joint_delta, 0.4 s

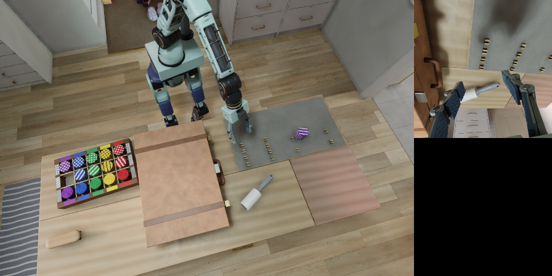R joints -18 24 -9 106 10 26 -9, 606 111 204, 41 9 -91, -20 98 0, 78. Torso joints 424. Base. Camera 888 -196 1116, -34 16 -93, 44 90 -1

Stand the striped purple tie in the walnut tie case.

R457573542434496468499500 B500500500
